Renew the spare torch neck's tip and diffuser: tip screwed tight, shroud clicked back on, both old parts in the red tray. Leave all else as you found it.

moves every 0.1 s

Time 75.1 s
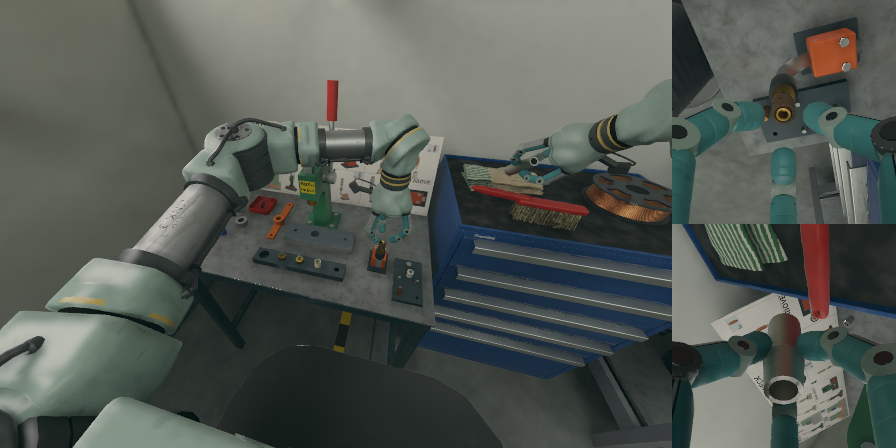C542 R616562370493571570416533457020t500483645i515509645m484510645e633548265 L533598347500600500497500600030t500523647i520489647m480488647e464538332 E514542

Rt499518490 L499518499
Rt499518490 L498518498
Rt499518490 L498517498
Rt499518490 L498511498
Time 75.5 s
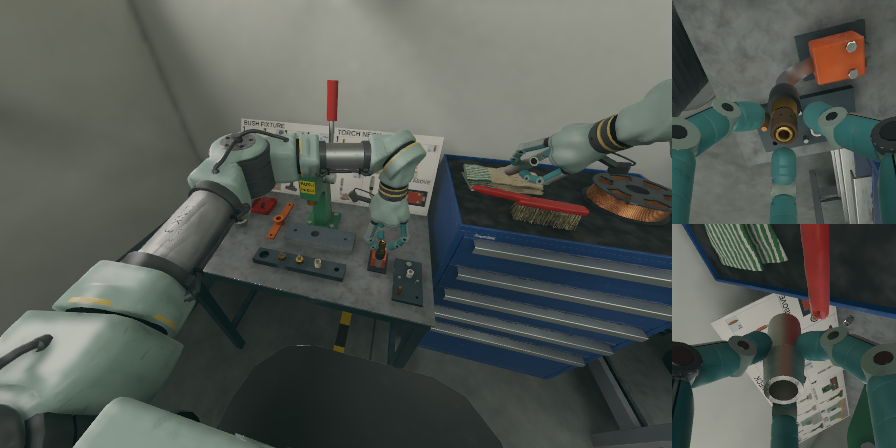C542 R616562370493571570416533457020t500483645i515509645m484510645e633548265 L533604347500600500497500600030t500523647i520489647m480488647e464543332 E514542

Rt499518490
Rt499518490 L499500499
Rt499518490 Lt500495500i496502500m503502500
Rt499518490 Lt500494500m504503500
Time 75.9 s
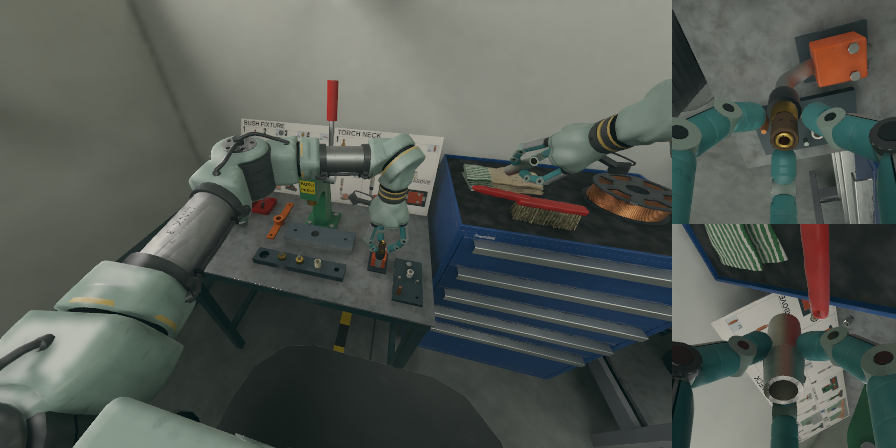C542 R616562370493571570416533457020t500483645i515509645m484510645e633548265 L533605347500600500497500600027t500521647i519489647m481489647e464544332 E514542

Rt499518490 Lt500494500i496502500
Rt499518490 Lt500495500i495503500m504503500
Rt499518490 Lt500498500i498501500m502501500
Rt499518490 Lt500496498i495503498m505503498
